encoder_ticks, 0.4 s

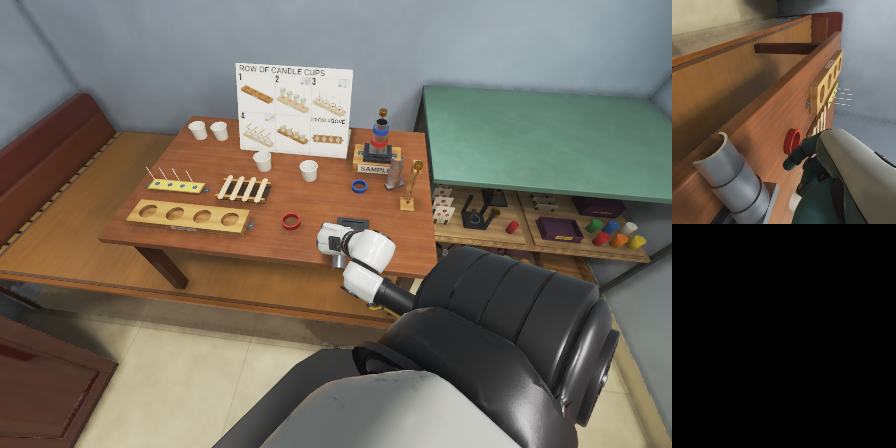R joints -26 26 117 -1 -41 -38, 367 -383 71, 41 -62 -67, 75 64 -15, 45, tips 15 6 124, 15 88 126, 7 43 74, -10 41 66, -22 39 59. Torso joints 445. Base. Head -45 52. Camera 42 -57 721, 44 -43 -79, -70 -71 0
1755,2342,3380,2042,1577,1614,45,15,6,124,15,88,126,7,43,74,-10,41,66,-22,39,59,445,0,0,2048,1539,2637

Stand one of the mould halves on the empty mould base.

1744,2333,3358,1992,1618,1619,43,15,7,125,15,87,126,7,43,73,-10,40,66,-21,39,60,445,0,0,2048,1539,2637
